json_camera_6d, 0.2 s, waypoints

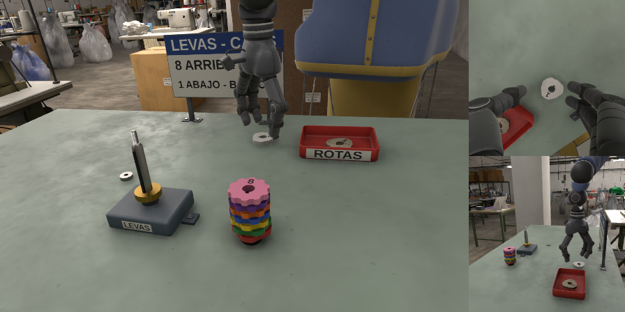R 61 -75 710, 8 89 46, -43 -39 82, 73, tips 0 -49 175, 15 47 176, -15 47 176. Camera 315, -8 -89 -46
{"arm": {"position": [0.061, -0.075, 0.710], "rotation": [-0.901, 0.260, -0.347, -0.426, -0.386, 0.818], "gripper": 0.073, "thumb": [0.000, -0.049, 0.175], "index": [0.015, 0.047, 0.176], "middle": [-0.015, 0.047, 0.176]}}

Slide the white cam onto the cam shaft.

{"arm": {"position": [0.062, -0.071, 0.716], "rotation": [-0.899, 0.266, -0.348, -0.430, -0.383, 0.818], "gripper": 0.060, "thumb": [0.000, -0.042, 0.167], "index": [0.015, 0.040, 0.169], "middle": [-0.015, 0.041, 0.169]}}
